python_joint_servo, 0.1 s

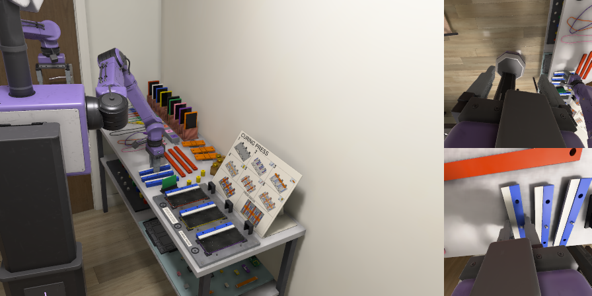R joints 111 2 -30 108 88 -32 -9, 375 -432 9, 0 0 -100, -96 -27 0, 28. L joints 142 -13 38 67 12 -90 67, 515 -46 374, 0 0 -100, 0 -100 0, 94. Torso joints 830. Base. Camera -1060 -197 923, 82 -32 -48, -32 -94 9
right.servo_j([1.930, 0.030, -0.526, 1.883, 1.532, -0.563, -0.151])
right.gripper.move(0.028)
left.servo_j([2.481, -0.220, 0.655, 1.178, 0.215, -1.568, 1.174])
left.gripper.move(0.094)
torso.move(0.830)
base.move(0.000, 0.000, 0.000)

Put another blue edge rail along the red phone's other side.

right.servo_j([2.002, 0.000, -0.554, 1.942, 1.497, -0.592, -0.117])
right.gripper.move(0.000)
left.servo_j([2.483, -0.218, 0.655, 1.183, 0.214, -1.566, 1.173])
